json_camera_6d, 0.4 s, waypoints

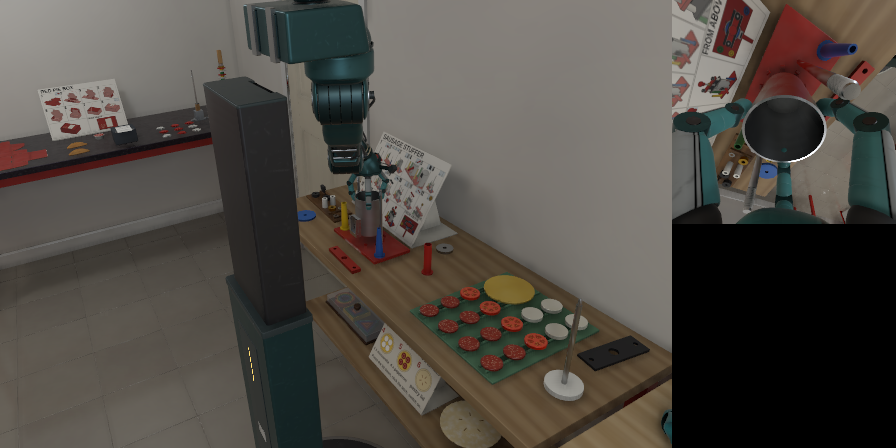R 106 -82 1750, 6 89 46, -88 26 -40, 83, tips 0 -50 152, 43 25 152, -42 24 152. Base. Camera 906, -5 -89 -46
{"arm": {"position": [0.106, -0.082, 1.750], "rotation": [0.475, 0.378, -0.795, -0.878, 0.261, -0.401], "gripper": 0.083, "thumb": [0.000, -0.050, 0.152], "index": [0.043, 0.025, 0.152], "middle": [-0.042, 0.024, 0.152]}, "base": [0.000, 0.000, 0.000]}

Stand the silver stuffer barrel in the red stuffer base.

{"arm": {"position": [0.110, -0.078, 1.753], "rotation": [0.475, 0.383, -0.793, -0.878, 0.264, -0.398], "gripper": 0.068, "thumb": [0.000, -0.023, 0.146], "index": [0.007, 0.004, 0.139], "middle": [-0.006, 0.007, 0.140]}, "base": [0.000, 0.000, 0.000]}
